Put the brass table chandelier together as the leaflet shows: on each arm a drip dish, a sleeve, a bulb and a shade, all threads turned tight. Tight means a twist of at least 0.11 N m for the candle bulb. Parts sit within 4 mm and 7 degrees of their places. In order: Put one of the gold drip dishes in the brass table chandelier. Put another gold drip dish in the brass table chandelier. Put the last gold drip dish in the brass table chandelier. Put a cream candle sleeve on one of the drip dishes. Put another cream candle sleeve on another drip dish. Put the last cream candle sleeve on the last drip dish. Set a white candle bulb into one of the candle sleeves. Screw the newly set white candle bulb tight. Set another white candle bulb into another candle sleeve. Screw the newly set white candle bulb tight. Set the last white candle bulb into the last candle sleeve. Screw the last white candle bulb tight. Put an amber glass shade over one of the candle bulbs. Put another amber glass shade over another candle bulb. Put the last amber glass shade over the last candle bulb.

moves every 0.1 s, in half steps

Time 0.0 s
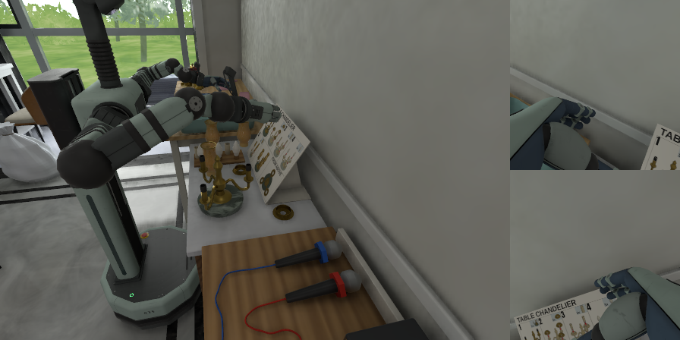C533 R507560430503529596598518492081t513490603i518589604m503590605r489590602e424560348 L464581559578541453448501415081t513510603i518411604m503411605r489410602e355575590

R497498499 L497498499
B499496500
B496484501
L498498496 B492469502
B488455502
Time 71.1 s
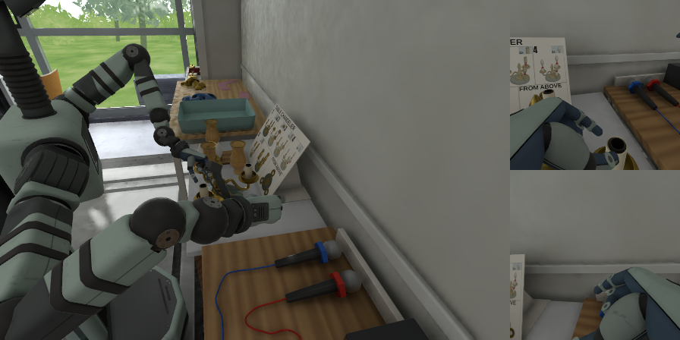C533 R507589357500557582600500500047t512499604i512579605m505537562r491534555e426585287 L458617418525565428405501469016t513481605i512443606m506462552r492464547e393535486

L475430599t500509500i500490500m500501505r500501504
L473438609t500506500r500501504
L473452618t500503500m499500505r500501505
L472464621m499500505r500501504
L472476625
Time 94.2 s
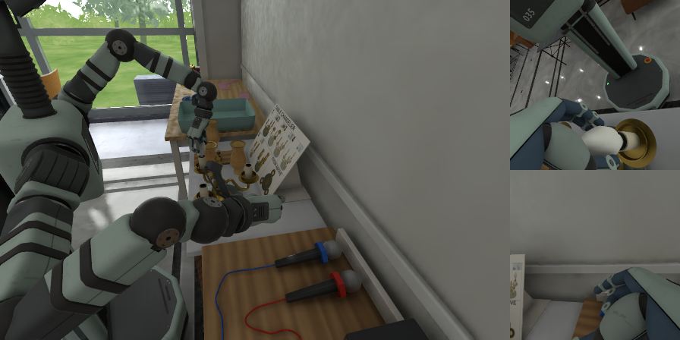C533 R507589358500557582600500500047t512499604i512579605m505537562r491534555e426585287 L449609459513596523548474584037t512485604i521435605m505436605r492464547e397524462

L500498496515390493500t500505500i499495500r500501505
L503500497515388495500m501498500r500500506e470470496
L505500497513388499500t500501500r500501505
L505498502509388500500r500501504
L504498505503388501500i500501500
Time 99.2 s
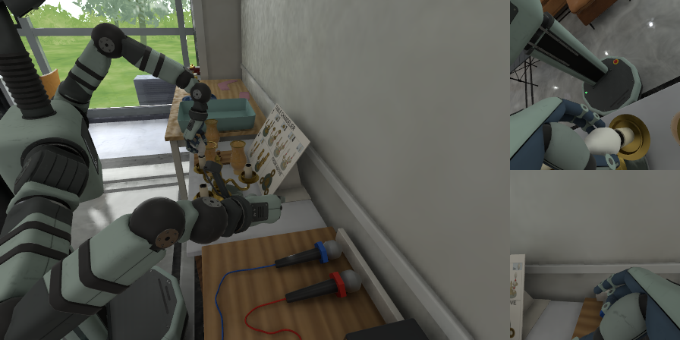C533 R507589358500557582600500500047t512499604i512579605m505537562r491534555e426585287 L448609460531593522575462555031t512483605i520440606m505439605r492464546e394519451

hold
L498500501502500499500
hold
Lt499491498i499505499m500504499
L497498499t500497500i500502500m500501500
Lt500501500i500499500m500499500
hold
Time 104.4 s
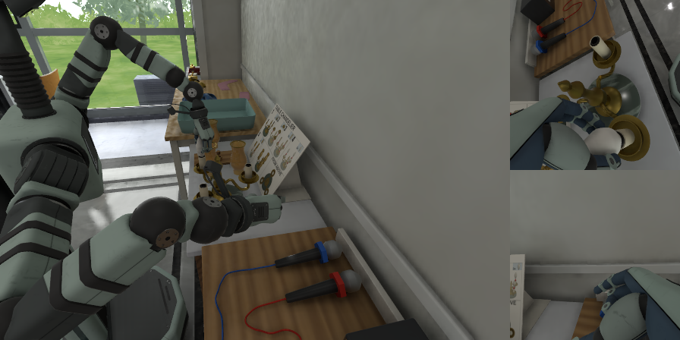C533 R507589358500557582600500500047t512499604i512579605m505537562r491534555e426585287 L449609459476593529441462571031t514484604i520440605m505440605r492465547e387516465

L492500497500612500500
L490498498503612501500
L491500500503610501500
L492500502503612501500
L490500502501612502500
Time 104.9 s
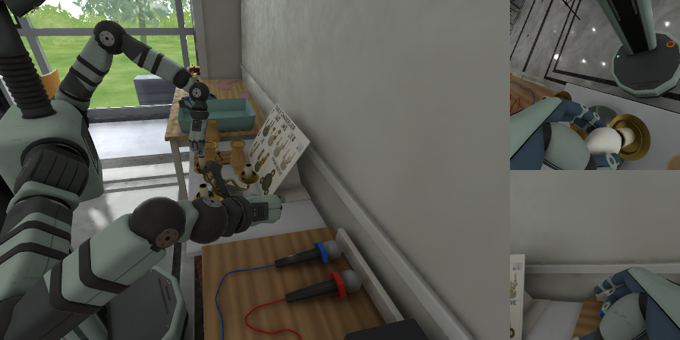C533 R507589358500557582600500500047t512499604i512579605m505537562r491534555e426585287 L449609459512593536528462588031t514484604i520440605m506440605r492464547e392518459

L491500504503610501500
L494500505503592501500
L495500503503570501500
L496500502503540501500
hold
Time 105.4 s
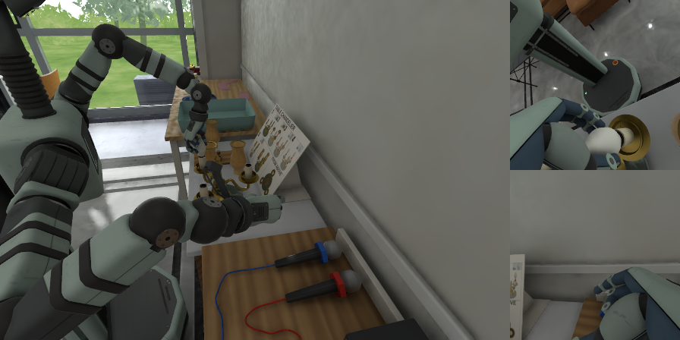C533 R507589358500557582600500500047t512499604i512579605m505537562r491534555e426585287 L448610459530593523575462554031t514484604i520440605m506440605r492464547e395520450

hold
L498498501499500498500t498490498i499505499m500504499
Lt499497500i500502500m500502500
Lt500501500i500499500m500499500
L498498501499494498500
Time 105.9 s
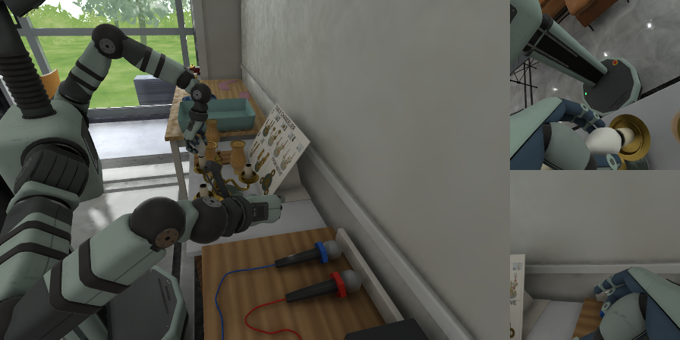C533 R507589358500557582600500500047t512499604i512579605m505537562r491534555e426585287 L448609459531593522575462554034t514485605i521439605m506439605r492464547e395520450

L500498500500474500500t500501500i500499500m500499500e496498520
L499498498500450500500i500499500m500499500
L501500497500422500500t500503500i500497500m500497500
L503500497500400500500t500505500i499494500m500494500r500501502
L504498498500390500500t500504500m500495500r500502505
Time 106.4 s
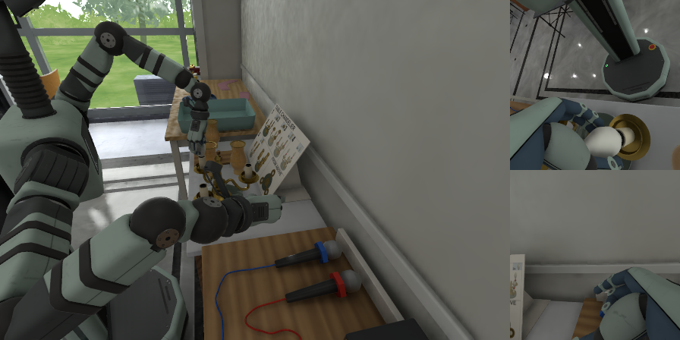C533 R507589358500557582600500500047t512499604i512579605m505537562r491534555e426585287 L449609459512593536529462588042t513489605i520434605m506434605r492465547e393519458

L504498500499390498500t499502500r500502505
L504498500499388498500i500499500r500501505
L503498503497390499500r500500504
L503498503498390501500t500499500r500500503e483494525
L504498505498390501500r500500502
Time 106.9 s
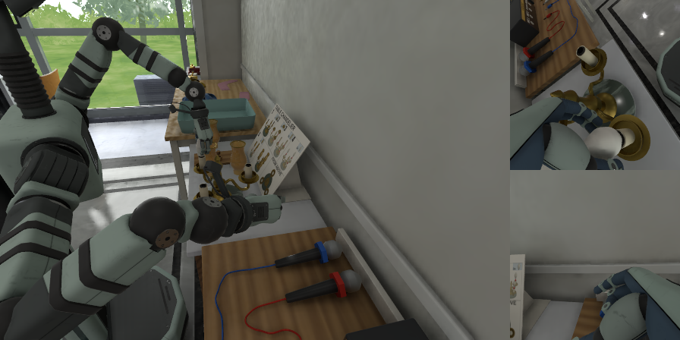C533 R507589358500557582600500500047t512499604i512579605m505537562r491534555e426585287 L450609459476593529441462572045t513489605i520432605m506432605r492466554e388516465

L503498505500388500500
L501498506499388498500r500500501
L499498507499388498500
L498498510497388499500
L497500508498390501500
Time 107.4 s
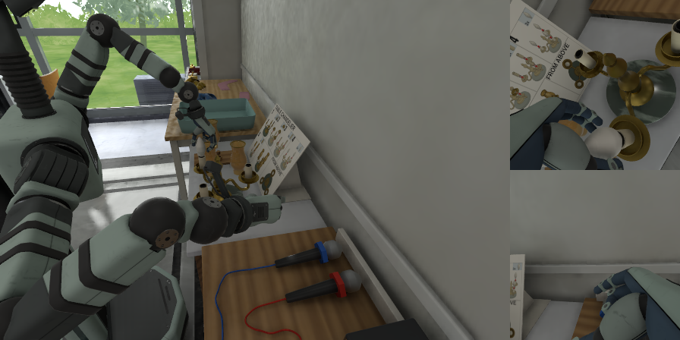C533 R507589357500557582600500500047t512499604i512579605m505537562r491534555e426585287 L450609460463593499407463498044t513489605i520432605m506432605r492466555e385514466

L497500508500390500500
L494500507500390500500
L492498506500388500500
L491500504498388501500
L491500504499390498500
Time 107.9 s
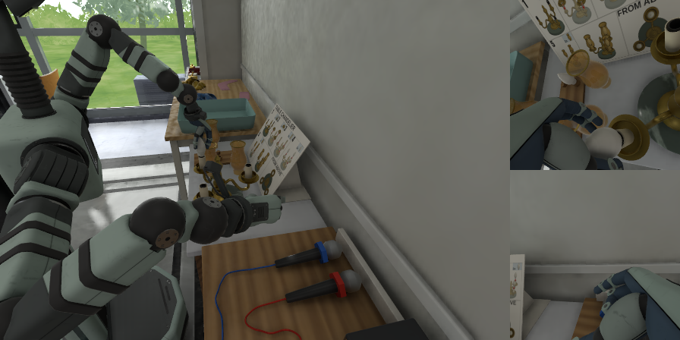C533 R507589357500557582600500500047t512499604i512579605m505537562r491534555e426585287 L449609461480593468452462421044t513489605i520432605m506432605r492466555e387515461

L490500502499390498500
L490498502500392500500t500498500i500502500m500502500
L492500502498408501500t500495500i500505500m500505500
L493500499500430500500t500492500i500509500m500509500
L496500500500460500500t500489500i500511500m500511500
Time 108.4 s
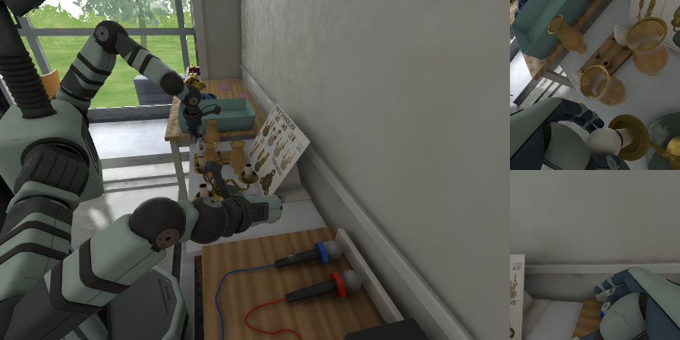C533 R507589358500557582600500500047t512499604i512579605m505537562r491534555e426585287 L449609461512593464528462412037t513486605i520437605m506437605r492466555e392518461

Lt500501500i500511500m500512500
Lt501497499i500500499m500501499
L497500499500506500500t502491498i499501499m499502498r500500498
L501498497500526500500t502483496i499501498m499502497
L500498500500552500500t502485497i499504499m499504498r500500497
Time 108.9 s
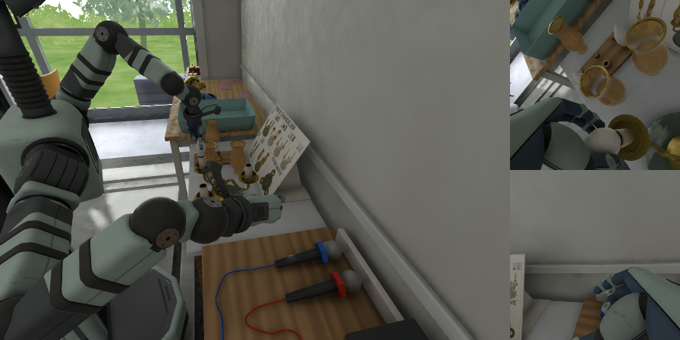C533 R507589358500557582600500500047t512499604i512579605m505537562r491534555e426585287 L449609460511593465528463412032t512484604i520440605m505439605r492466554e392518460

L503498503499580498500i499507499m500507498
L503498503499600498500t501488498r500500498
L505498502500610500500r500500498
L506498499500610500500t500487498r500500498
L505498496500610500500
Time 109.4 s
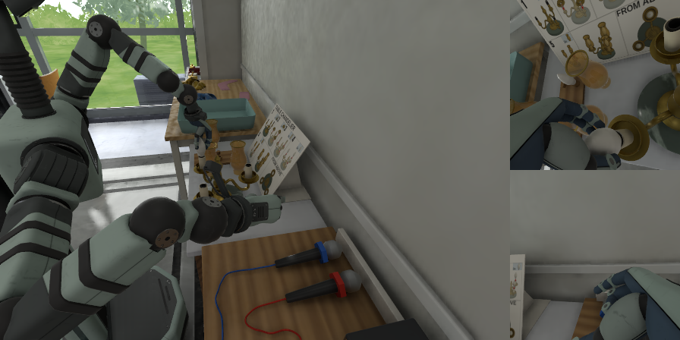C533 R507589358500557582600500500047t512499604i512579605m505537562r491534555e426584287 L450610460477593470444462426031t513484604i520440605m505440605r492466551e387515461

L503498497501612497500m500505499r500500498
L502498495501612497500
L499498494500612500500
L499500494501612502500r500499498
L497500495500610500500
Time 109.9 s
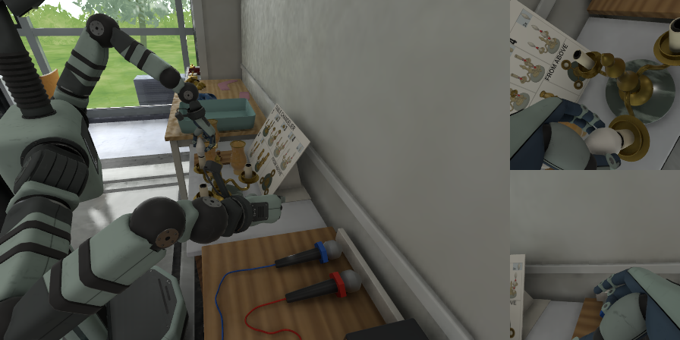C533 R507589358500557582600500500047t512499604i512579605m505537562r491534555e426584287 L450610460463593504407463508031t513484605i520440605m505440605r492466548e385514464

L496500495500610500500
L495500494500612500500
L493500494503612501500t498486497r499499499
L492500497503610501500
L492500497501610502500
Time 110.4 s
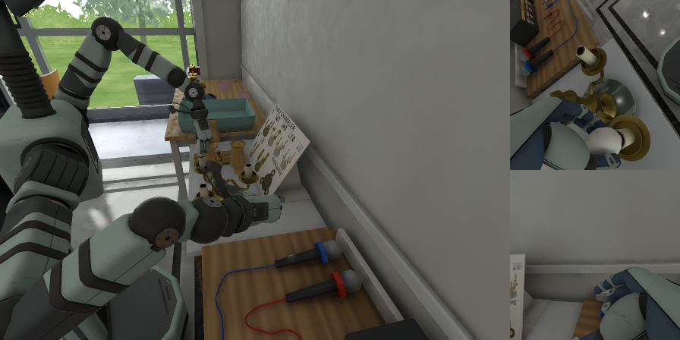C533 R507589358500557582600500500047t512499604i512579605m505537562r491534555e426584287 L449610459483593533456463582031t513484605i520440605m505440605r491464547e388516465

L491500500500612500500
L491500500500612500500
L492500502503612501500
L490500502503612501500
L491500504503608501500e517508461
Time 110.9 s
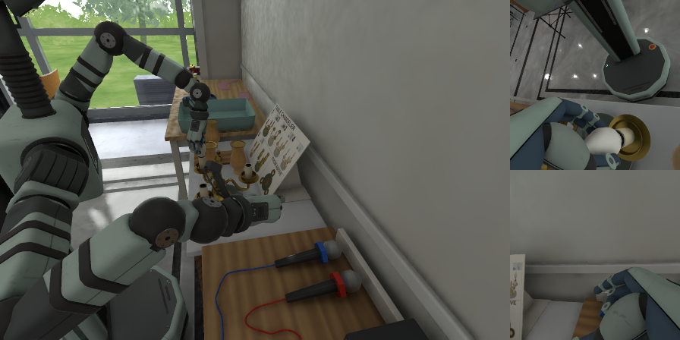C533 R507589358500557582600500500047t512499604i512579605m505537562r491534555e426584287 L449610459519593532546463581031t513483605i520440605m505440605r491464547e393519458

L493500503502592499500
L495500503502570499500
L496500502502540499500
L498500501503516501500
hold
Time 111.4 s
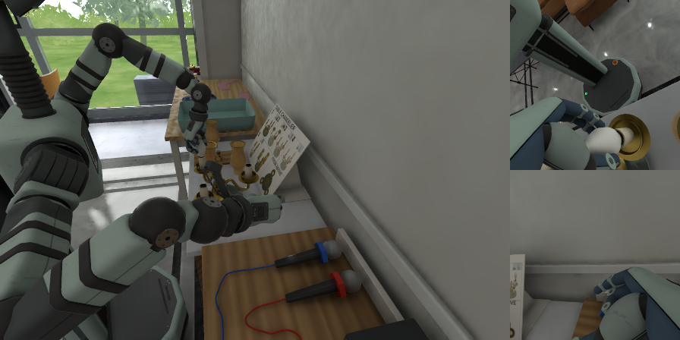C533 R507589358500557582600500500047t512499604i512579605m505537562r491534555e426584287 L448610460531593521575463554031t513483605i520440605m505440605r491464547e395519451

hold
L497500499t498490498i499505499m500505499
Lt499497500i500502500m500502500
Lt500501500i500499500m500499500
L497500499502494499500
L499502498500472500500i500499500m500499500
L501500497500448500500t500500499i500499500m500499500
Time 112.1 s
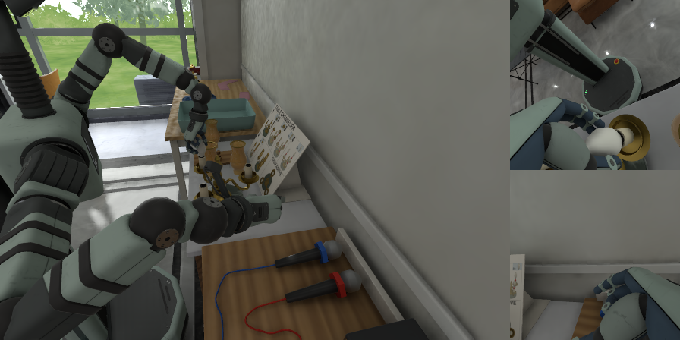C533 R507589357500557582600500500047t512499604i512579605m505537562r491534555e426584287 L448610459528593524571462560035t513486605i520438606m505438605r491464547e395520452

L502500499499418498500t500502500i500496500m500497500
L502498499499398498500t500505500i500493500m500494500r500501502
L502498499499388498500r500501504
L502498499500388500500t500502500i500497500r501501504
L504498500500386500500r501501505
